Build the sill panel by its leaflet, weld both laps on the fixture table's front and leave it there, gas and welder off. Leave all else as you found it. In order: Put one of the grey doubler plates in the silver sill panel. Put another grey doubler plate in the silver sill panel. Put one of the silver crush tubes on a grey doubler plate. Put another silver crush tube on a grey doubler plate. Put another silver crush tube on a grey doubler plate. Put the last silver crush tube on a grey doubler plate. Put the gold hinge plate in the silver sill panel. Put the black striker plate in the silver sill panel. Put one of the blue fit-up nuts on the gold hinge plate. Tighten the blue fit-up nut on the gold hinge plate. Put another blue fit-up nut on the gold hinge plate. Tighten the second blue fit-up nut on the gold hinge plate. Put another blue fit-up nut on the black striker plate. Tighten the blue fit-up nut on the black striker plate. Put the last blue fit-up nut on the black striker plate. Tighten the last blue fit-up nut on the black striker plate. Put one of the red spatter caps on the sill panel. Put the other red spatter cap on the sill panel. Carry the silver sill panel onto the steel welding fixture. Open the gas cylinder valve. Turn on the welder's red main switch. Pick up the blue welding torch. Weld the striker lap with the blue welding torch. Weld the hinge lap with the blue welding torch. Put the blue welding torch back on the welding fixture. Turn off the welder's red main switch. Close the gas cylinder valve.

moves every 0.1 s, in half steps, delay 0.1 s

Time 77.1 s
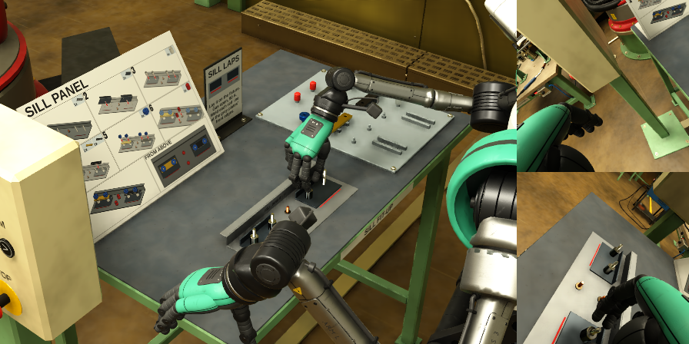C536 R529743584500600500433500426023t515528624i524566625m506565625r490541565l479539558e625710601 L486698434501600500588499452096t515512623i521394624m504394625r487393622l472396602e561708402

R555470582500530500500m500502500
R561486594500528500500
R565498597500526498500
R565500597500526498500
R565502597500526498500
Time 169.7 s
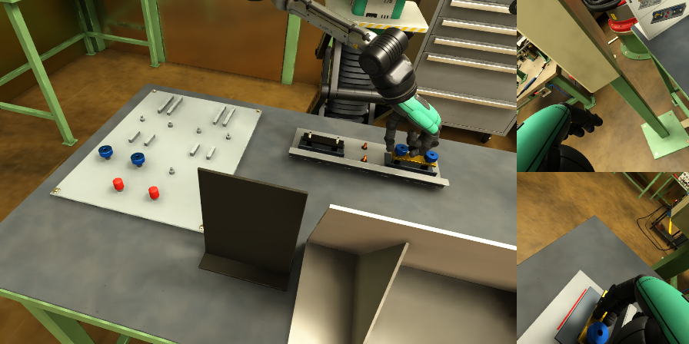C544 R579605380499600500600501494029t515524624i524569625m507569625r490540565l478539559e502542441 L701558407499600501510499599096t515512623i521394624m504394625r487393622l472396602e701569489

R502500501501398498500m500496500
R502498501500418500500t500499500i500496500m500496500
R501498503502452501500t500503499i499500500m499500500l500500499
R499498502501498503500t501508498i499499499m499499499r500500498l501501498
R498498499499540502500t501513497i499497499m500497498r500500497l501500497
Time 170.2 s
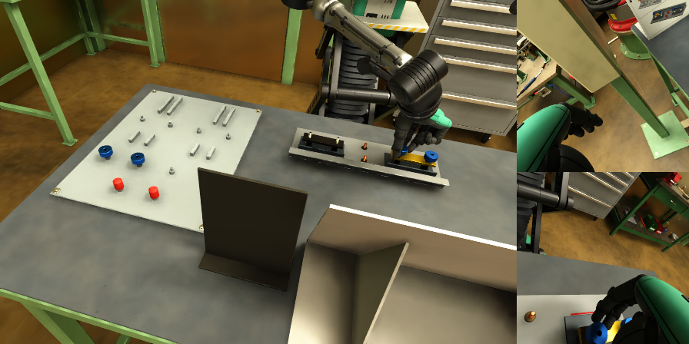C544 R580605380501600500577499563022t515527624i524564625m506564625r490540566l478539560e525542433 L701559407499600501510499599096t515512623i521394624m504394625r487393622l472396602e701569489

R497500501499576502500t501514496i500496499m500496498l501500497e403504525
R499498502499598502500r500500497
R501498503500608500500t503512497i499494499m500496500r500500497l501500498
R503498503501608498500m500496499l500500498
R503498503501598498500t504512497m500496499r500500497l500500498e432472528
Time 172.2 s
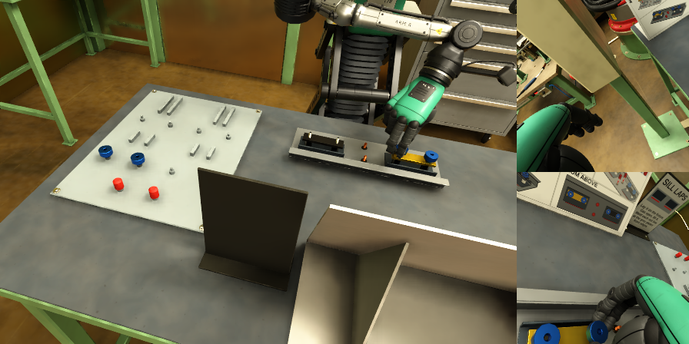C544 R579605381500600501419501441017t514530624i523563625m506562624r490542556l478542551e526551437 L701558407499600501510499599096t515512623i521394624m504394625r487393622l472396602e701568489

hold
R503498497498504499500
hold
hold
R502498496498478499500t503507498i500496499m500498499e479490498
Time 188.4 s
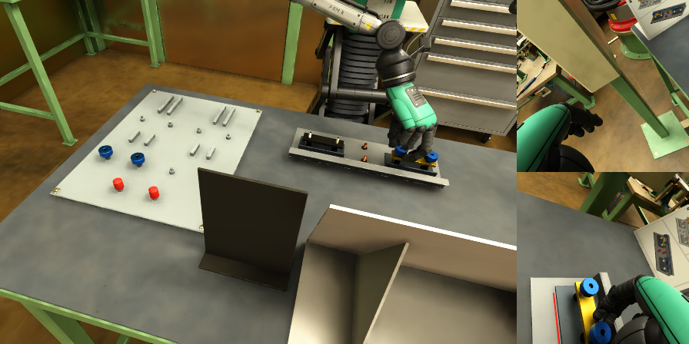C544 R580605381499600501564501423027t515526624i524568625m506568625r490541561l478540555e495535443 L701559407499600501510499599096t515512623i521394624m504394625r487393622l472396602e701569489

R499498497499422497500r500500502l500500502
R501498498502420496500r500500502l500500502
R500500500503414499500r500500502
R500500500501404498500r500500502
R502500501500396500500t500504500i500495500m500494500
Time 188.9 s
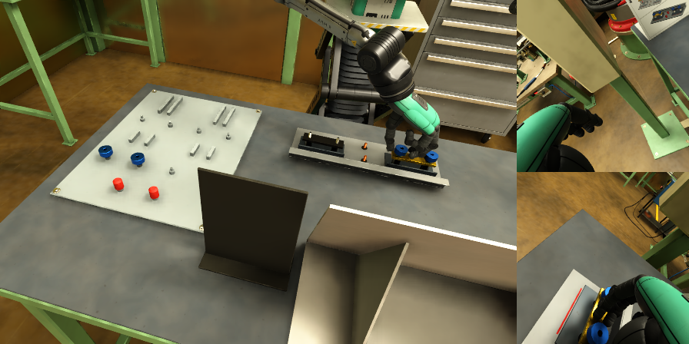C544 R579605380499600500598501481029t515525624i524569625m506569626r490541565l479539559e500538441 L701558407499600501510499599096t515512623i521394624m504394625r487393622l472396602e701569489

R502500501500392500500
R502498501500402500500t500504500i500495500
R502498501500424500500t500502500i500500499m500499499l500501500
R500498500500460500500t500507498i500499499m500498498r500500498l500501499
R500500500499506502500t500513497i499497499m500496498r500500497l501500497
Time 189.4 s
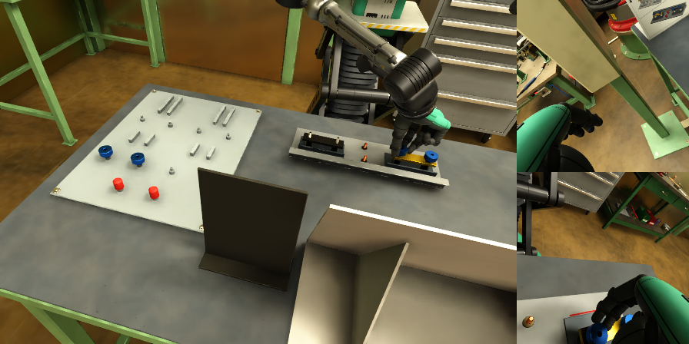C544 R580605381501600500581499559021t516527625i524563625m506563625r490541566l479539559e523541434 L701559407499600501510499599096t515512623i521394624m504394625r487393622l472396602e701569489

R498500499499548502500t500514496i499496499m500496498l501500497e436500513
R498500499500582504500t500514496i499495499m500494498r500500497
R499500502501600503500t501511497i500496499m500495499r500500497l501501498
R499500502500608500500t501512497i500495499m500494498l500501498e395490539
R499498502498604499500t502513497i499495499r500500497l500500498
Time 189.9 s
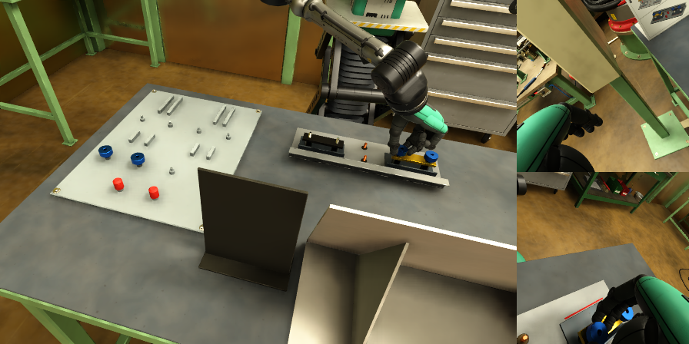C544 R579605380499600500598501521018t515529624i523563624m506562624r490541561l479539556e509542438 L701558407499600501510499599096t515512623i521394624m504394625r487393622l472396602e701568489

R499498502498594499500l500500498
R502500501498584499500r500501497l500501498
R502500501500578500500
R499500502500578500500e487488505
R499500502500578500500t504513496r499501499l500501499
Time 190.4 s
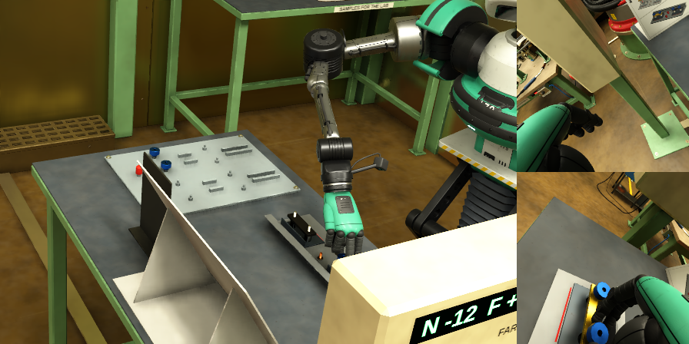C530 R570746603500600501519501402018t514529624i523562625m506562625r490541558l479541552e556676707 L674700535500600501578499562096t515512623i521394624m504394625r487393622l472396602e733710592

R503500501499586503500
R502500499499596503500
R502500499499604503500i499494498m499493497r500501499
R502498499501608502500e524528440
R501498497501610502500
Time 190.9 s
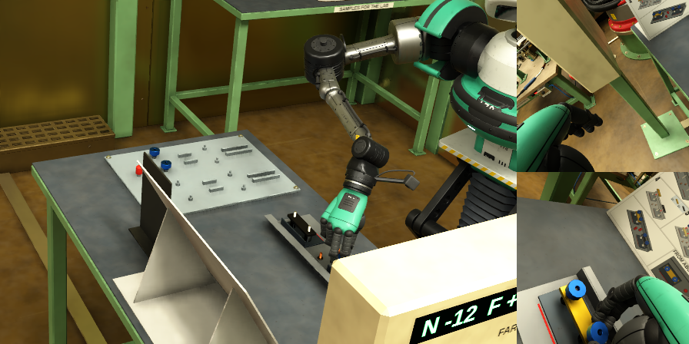C530 R570747604501600500446500416018t515530624i524563625m506562625r490542557l478542551e558681705 L674700535500600501578499562096t515512623i521394624m504394625r487393622l472396602e733710592

R501498497501610502500
R501498497501610502500e550526413
R501498497501608502500
R502498499501592502500
R502498499503568501500
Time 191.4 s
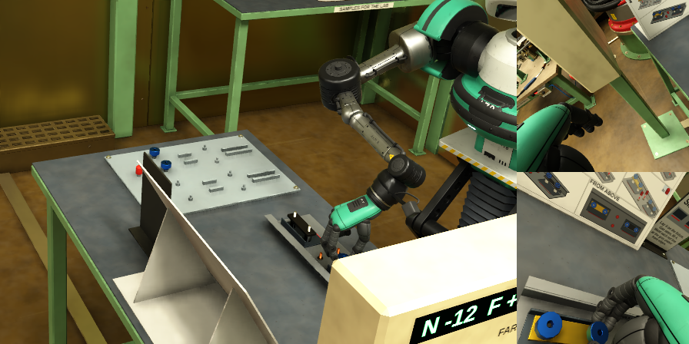C530 R570747604501600499400501494017t516530624i524563625m505562624r490543556l478542551e568688686 L674700535500600501578499562096t515512623i521394624m504394625r487393622l472396602e733710593

R502498499503540501500
hold
R502498499501504502500
hold
hold
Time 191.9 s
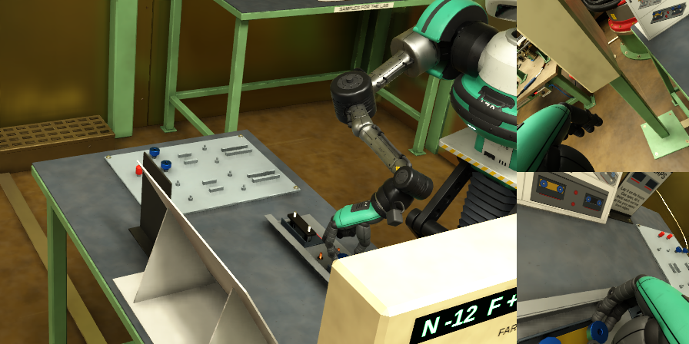C530 R570747604501600500404501526017t516530624i524563625m505562624r490543556l478542551e574690679 L674700535500600501578499562096t515512623i521394624m504394625r487393622l472396602e733710593

R499498498500480500500t502507498i499495499m500496499
R499498498500456500500t500502500i500499500m500499500e471486528
R499498498498426501500t500499500i500501500m500501500
R499498498498404501500t499499500i500501500m500501500
R499498498500394500500t500498500i500502500m500502500e448472581
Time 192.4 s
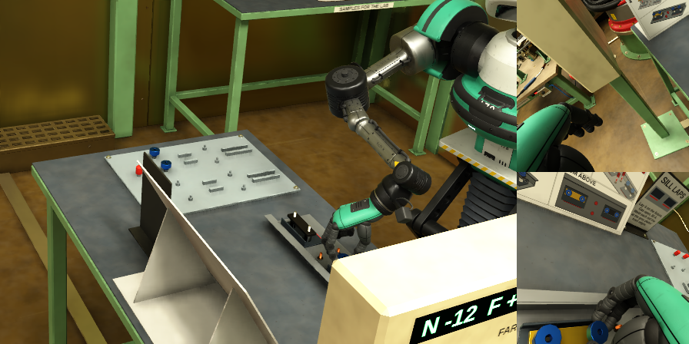C530 R570747604500600500400500500019t516529624i524564625m505563625r490543556l478542551e569688684 L674700535500600501578499562096t515512623i521394624m504394625r487393622l472396602e733710592

R500500500500392500500t500498500i500503500m500502500
R498500501500392500500t500498500i500502500e460468580
R498500501498392501500
R498498501497392499500m500501499r500500501
R499500503499396498500t499499500i500501500m501502500r500498504l500500503e482462538
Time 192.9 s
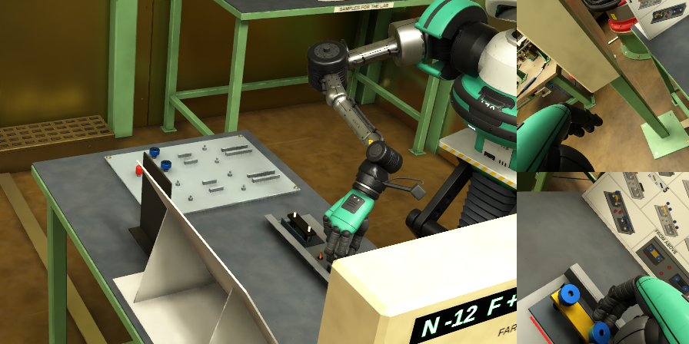C530 R570747603500600501440501420025t516526624i524567625m505566625r490543556l478542551e558681703 L674700535500600501578499562096t515512623i521394624m504394625r487393622l472396602e733710592

R496498502499406498500r500499503l501498505e487454516
R496498500499418498500t499499500i500501500m501502501r500497504l500499503
R495496498497424499500i500501500r500498503l500500502
R497500499497424499500r500498503l500500502
R499498498499424498500r500500502
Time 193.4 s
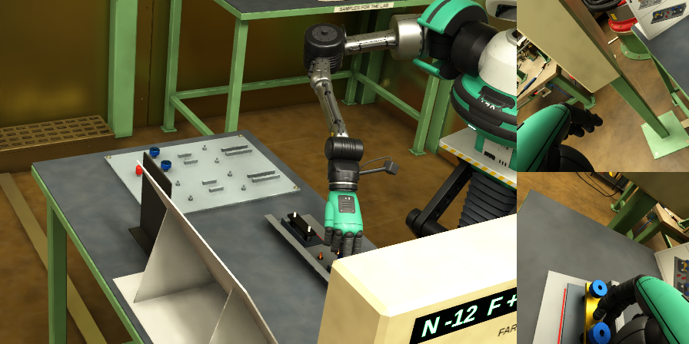C530 R570747604500600501515501401028t515525624i524568625m506568625r490539561l478541555e556674707 L674700535500600501578499562096t515512623i521394624m504394625r487393622l472396602e733710593

R499500498499420498500r500500502l500500502
R499500498500408500500
R500500500500396500500t500503500i500497500m500496500r500501503l501499502
R502498499500390500500t500504500i500496500m500495500r500501502
R502498499500398500500t500504500i500496500m500495500
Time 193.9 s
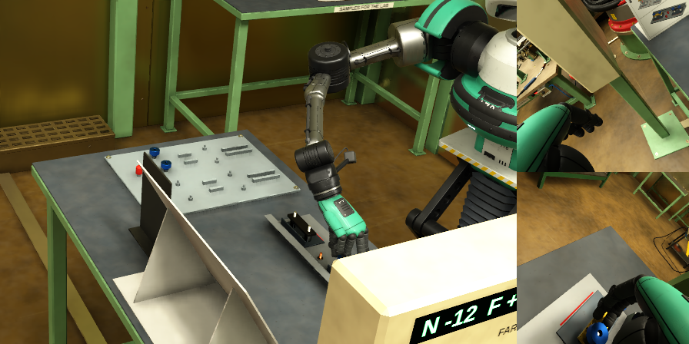C530 R570747603500600500578500438027t515526624i524568625m506568625r490539565l478540558e561682696 L674700535500600501578499562096t515512623i521394624m504394625r487393622l472396602e733710593

R502498499500420500500t499500500i500498500m500499500
R501498502500452500500t500504499m500499499
R501498502501498502500t500509497i499498499m500497498r500500497l500500498
R498500501503542503500t501515496i499496498m500495497e470498546
R498500501503580501500r500500497l501500497
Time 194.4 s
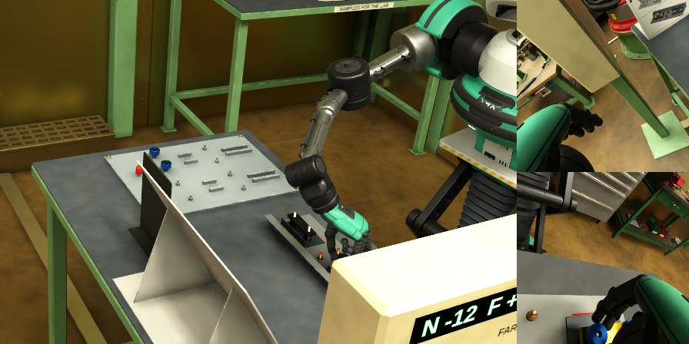C530 R570746603501600499599499487021t516527624i523564625m506563624r490540565l479539559e569682680 L674700535500600501578499562096t515512623i521394624m504394625r487393622l472396602e733710592

R500498500501602502500i500496499m500496499r500500497
R501498502500610500500i499495499r500500497l501500498e452488606
R503498501498608501500r500500497l500500498
R503498501498596501500t503512497i499494499m500495499r500500497l500500498
R503498501498586501500
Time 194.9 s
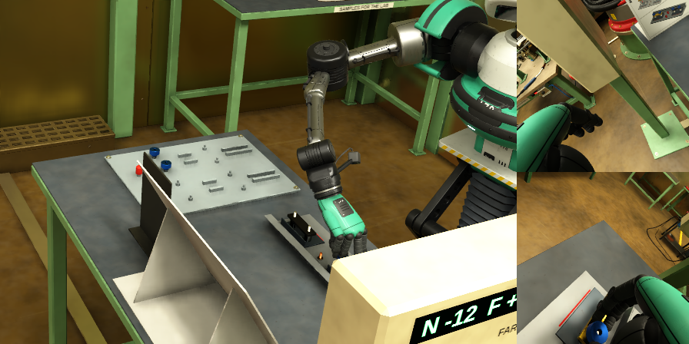C530 R570747603499600501559501419018t514530624i523564624m506562624r490540561l479540555e558680702 L674700535500600501578499562096t515512623i521394624m504394625r487393622l472396602e733710592

R503500501499580498500t504512497r500501498l500501498
R503500501499578498500
R504500500500576500500
R504500500501580502500t505513497m499495498r500501499l500501499
R504500498499592503500
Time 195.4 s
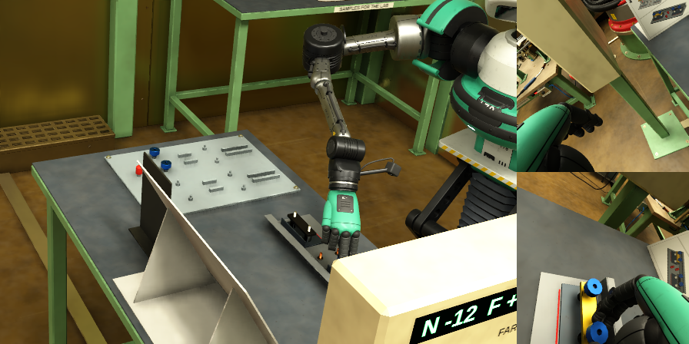C530 R570747604501600501494501400017t514530624i523563625m507561624r490540558l479541552e556674707 L674700535500600501578499562096t515512623i521394624m504394625r487393622l472396602e733710592

R504500498498606501500
R504498498498614501500r499501499l500501499
R504498498499614503500
R503498497501614502500e544530414
R503498497501606502500r500502499
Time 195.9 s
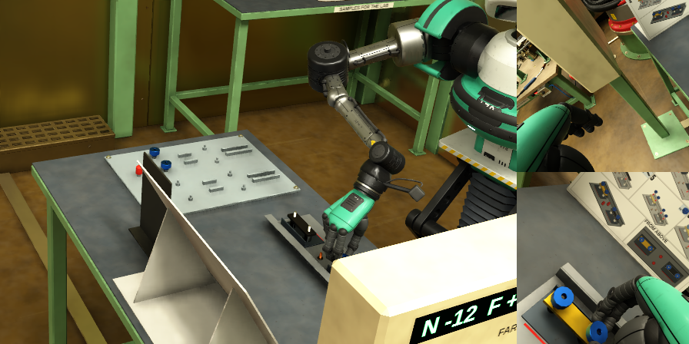C530 R570747604501600500419501441017t514530624i523563625m506561624r490542556l478542551e560683698 L674700535500600501578499562096t515512623i521394624m504394625r487393622l472396602e733710592

R503498497501584502500
R501498497501558502500
R501498497501530502500t507512497
hold
hold
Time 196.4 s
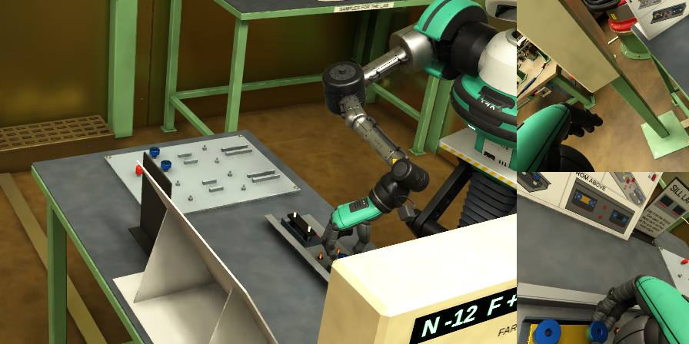C530 R570747604501600501400501500017t512531624i524563625m506562625r490543556l478542551e569688684 L674700535500600501578499562096t515512623i521394624m504394625r487393622l472396602e733710592

R501498497498516501500t508511497
R501498497498532501500e516502476
R501498497499538503500
R501498497499536503500t509512497
hold
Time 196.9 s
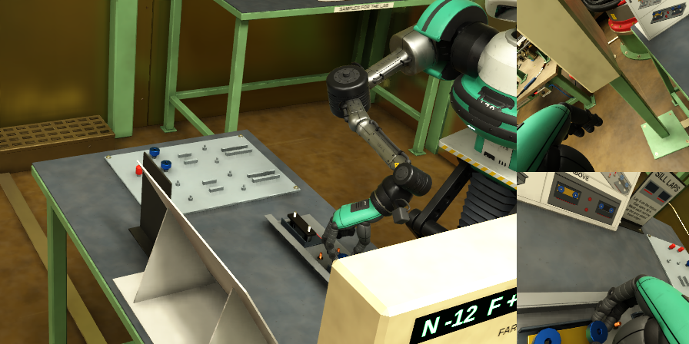C530 R570747604500600500401500517017t513531624i524563625m506562625r490543556l478542551e571688681 L674700535500600501578499562096t515512623i521394624m504394625r487393622l472396602e733710592

R501498497500510500500
hold
hold
hold
R498498496498482501500t505505499i499496499m500497499
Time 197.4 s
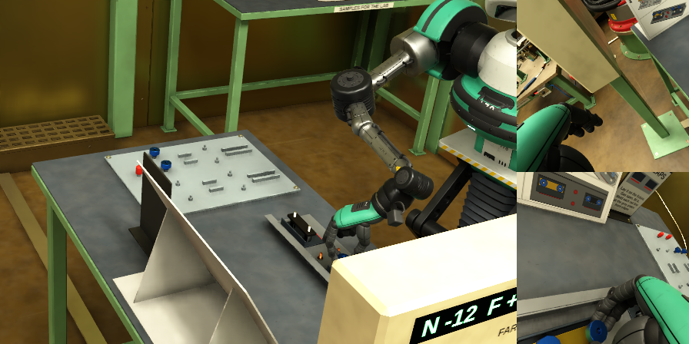C530 R570747604501600501403500526017t513531624i524564625m506562625r490543556l478542551e573689679 L674700535500600501578499562096t515512623i521394624m504394625r487393622l472396602e733710592

R498498496498462501500t500499500i500499500m500499500
R498498496498436501500i500501500m500501500e462482544
R498500496498416501500t500499500i500502500m500502500
R499498498498406501500t500498500i500502500m500503500
R500500500498404501500t500498500i500503500m500503500e455474574
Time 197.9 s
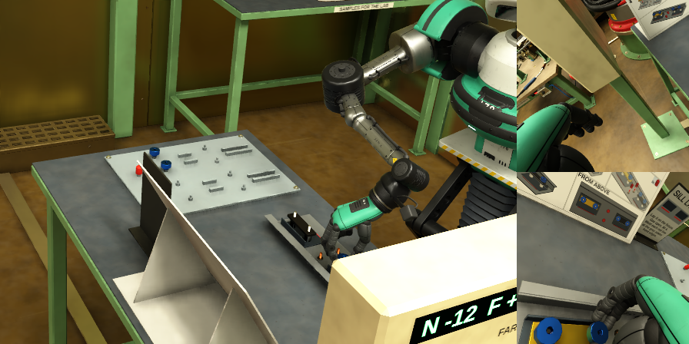C530 R570747603500600501401500487021t513529624i524565625m506564625r490543556l478542551e567686686 L674700535500600501578499562096t515512623i521394624m504394625r487393622l472396602e733710592

R500498500497404499500t500497500m500503500
R498500501499406498500t502501500i500497500m501498500r500497511l501497509
R498498501500426500500t502505500i500498500m501499500r500497510e478478551
R498498501498452501500t502510498i499496499m500496499r500499506l501498505
R500498500497492499500t501500500i500497500m500497500r500500502l500500502
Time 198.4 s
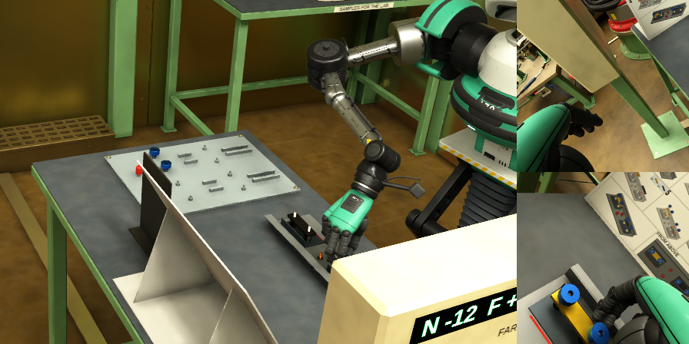C530 R570747603500600501439500421023t515528624i524565625m506565625r490540564l479539558e558681702 L674700535500600501578499562096t515512623i521394624m504394625r487393622l472396602e733710592

R500500500499530498500t500504499i500498500m500498500
R500500500500568500500t500510497i500496499m500496498r500500498l500500498
R500500500500592500500t501515496i499495498m500495498e527520436
R500498500500602500500i499494498r500500497
R501498497500600500500t505513496m500495498r500500497l501501497
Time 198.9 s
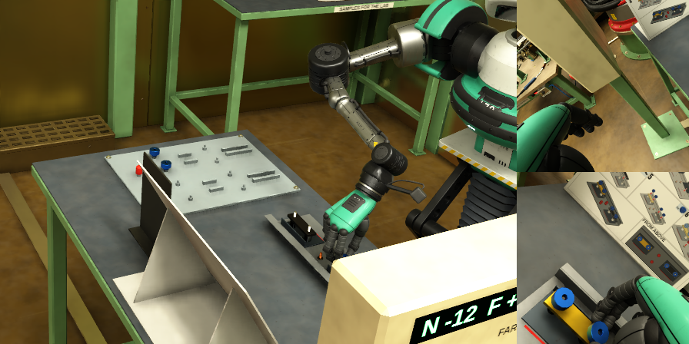C530 R570747604500600500418500443018t513530624i524563625m506563624r490541563l479539557e560683697 L674700535500600501578499562096t515512623i521394624m504394625r487393622l472396602e733710592

R501498497501582502500t507513497
R501498497501560502500t510513497m499494498r500500497l501501498
R500498500503532501500r500501497l500500498e519502472
hold
Rt506512497m500492497r500501497l500500498
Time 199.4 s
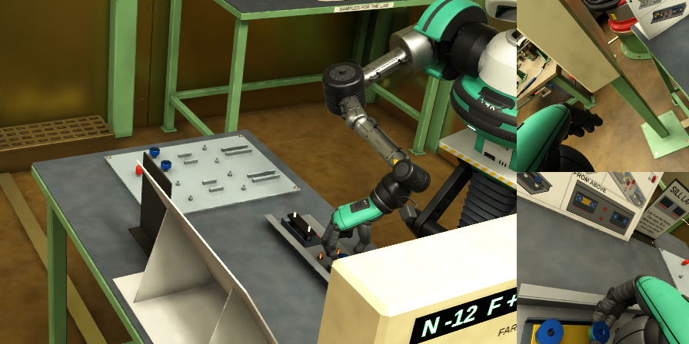C530 R570747603500600500400500500017t514531624i524562625m506565625r490541559l479540554e569688684 L674700535500600501578499562096t515512623i521394624m504394625r487393622l472396602e733710592

hold
hold
R499500503500518500500i498494498r499501499l500501499
R499500503500532500500
R501500502500540500500
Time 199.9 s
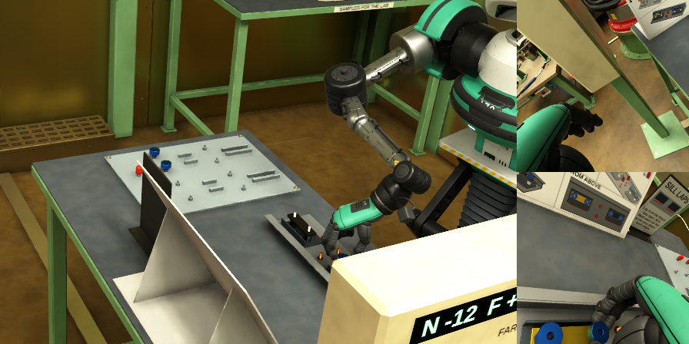C530 R570747603500600500400500507017t514531624i524563625m506563625r490542556l478541551e569687683 L674700535500600501578499562096t515512623i521394624m504394625r487393622l472396602e733710592

R500500500500534500500t507513496m500495498r500501499
R499500498500522500500
hold
hold
Rt506510498i499495499m499496499
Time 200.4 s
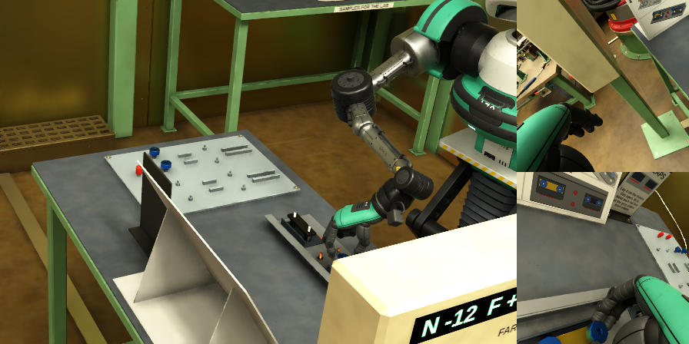C530 R570747604500600500404500526018t513531624i524563625m506563625r490543556l478541551e573689679 L674700535500600501578499562096t515512623i521394624m504394625r487393622l472396602e733710592

Rt502503500i500498500m500499500
Rt500499500i500501500m500501500
Ri500501500
Rt501498500i500502500m500502500
Rt501498500i500503500m500503500
Rt501496500i500504500m500504500
Ri500502500
Rt501498500i500502500m500502500r500499504l500500502
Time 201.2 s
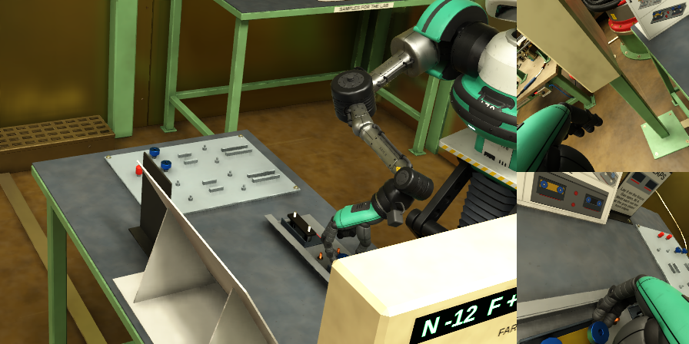C530 R570747603500600500404500526028t513525624i524568625m506568625r490543556l478541551e573689678 L674700535500600501578499562096t515512623i521394624m504394625r487393622l472396602e733710592

Rt501499500r500499503l500499503
R501496502t501499500m500501500r500498506l501498506
R500482500t501499500r500499504
R495466504500496500500t501497500i500503500m500503500r500500504l500500503
R478454520500486500500r500500503l500500502e467472529
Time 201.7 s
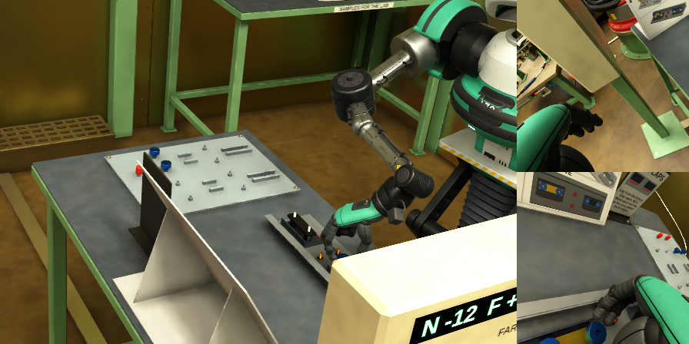C530 R570744603500600500404500526031t514524624i524569625m506569625r490541562l479539557e573689679 L674700535500600501578499562096t515512623i521394624m504394625r487393622l472396602e733710592

R456456540500478500500l500500502e449468559
R432470560500476500500r500500502e440474584
R418488572500478500500r500500502e445484600
R410498580500482500500r500499501e452486607
R410498580500482500500e461482608
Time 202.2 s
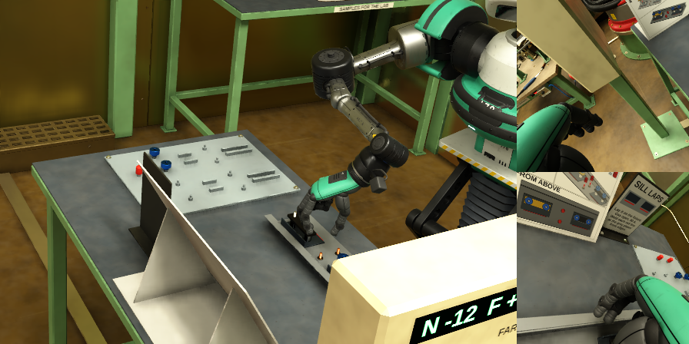C530 R556737616500600500400500509035t515522624i524572625m507572625r490541566l478539559e562683694 L674700535500600501578499562096t515512623i521394624m504394625r487393622l472396602e733710592

R410500580500482500500e472482608
R410500580500482500500e480482606
R410498580500484500500e489480602
R411500582500484500500e496482597
R410498580500482500500e503480594
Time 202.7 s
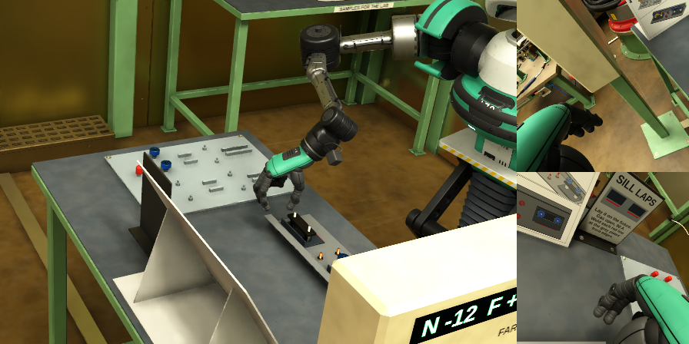C530 R533737636500600500400500494035t515522624i524572625m506572625r490540566l478539559e555679721 L674700535500600501578499562096t515512623i521394624m504394625r487393622l472396602e733710592

R410500580500482500500e508484586
R412498579500482500500e512482580
R412500579500482500500e515486570
R410498580498482501500e517484565
R410500580498484501500e517486554
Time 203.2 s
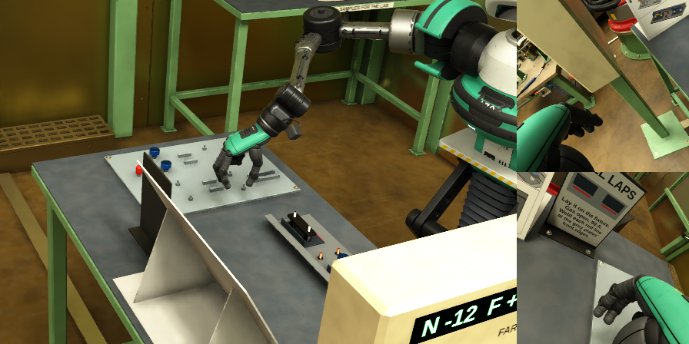C530 R511737656500600500403500478035t515522624i524572625m506572625r490540566l478539559e557674742 L674700535500600501578499562096t515512623i521394624m504394625r487393622l472396602e733710592

R411500582500484500500e514486544
R410500580500482500500
R410500580500482500500
R412500579498482501500
R414504578498482501500
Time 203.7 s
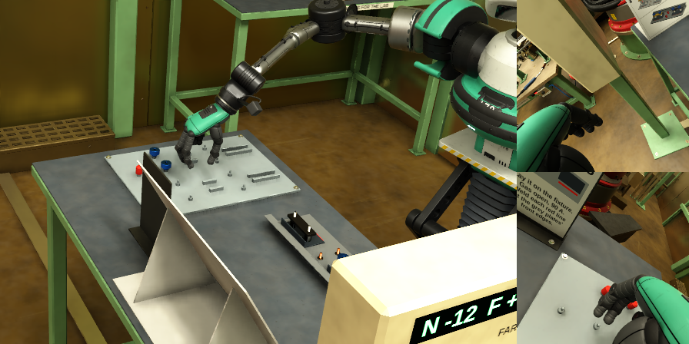C530 R489737676501600500407501463035t515522624i524572625m506572625r490540566l478539559e561671752 L674700535500600501578499562096t515512623i521394624m504394625r487393622l472396602e733710592

R415510576501484502500
R431518562501484502500
R450526545501486502500
R473518524
hold
